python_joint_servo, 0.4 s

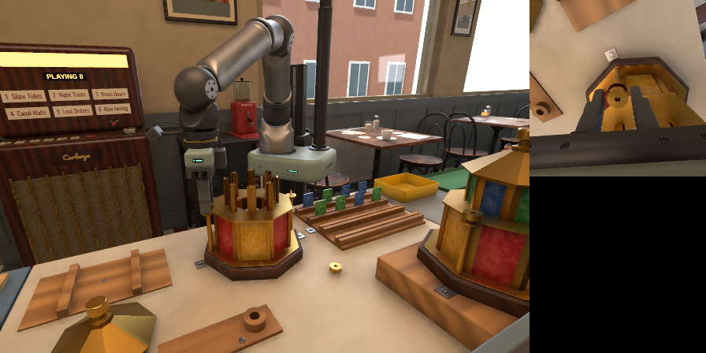R joints -28 49 -28 73 23 64 -124, 656 135 133, 0 0 -100, -84 -54 1, 31. Torso joints 535. Base. Camera 1059 485 362, -84 -45 -32, -47 89 -2
arm.servo_j([-0.497, 0.850, -0.491, 1.275, 0.402, 1.118, -2.171])
arm.gripper.move(0.031)
torso.move(0.535)
base.move(0.000, 0.000, 0.000)

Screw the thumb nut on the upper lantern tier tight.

arm.servo_j([-0.421, 0.827, -0.354, 1.273, 0.292, 1.100, -2.758])
